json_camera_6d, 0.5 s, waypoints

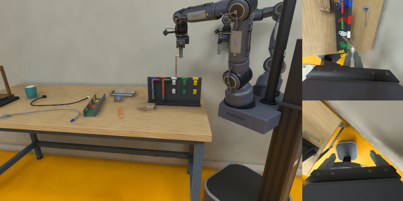R 546 -365 1415, 3 93 36, 82 -23 52, 110. L 179 -274 1136, 10 73 68, 15 -68 72, 10. Base. Camera 1335, -3 -93 -36
{"right": {"position": [0.546, -0.365, 1.415], "rotation": [-0.569, -0.279, 0.773, 0.822, -0.227, 0.523], "gripper": 0.110}, "left": {"position": [0.179, -0.274, 1.136], "rotation": [-0.984, -0.032, 0.174, 0.149, -0.682, 0.716], "gripper": 0.010}, "base": [0.000, 0.000, 0.000]}

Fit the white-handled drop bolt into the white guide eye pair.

{"right": {"position": [0.547, -0.365, 1.414], "rotation": [-0.569, -0.279, 0.774, 0.822, -0.227, 0.523], "gripper": 0.110}, "left": {"position": [0.166, -0.271, 1.139], "rotation": [-0.985, -0.037, 0.171, 0.150, -0.683, 0.715], "gripper": 0.000}, "base": [0.000, 0.000, 0.000]}
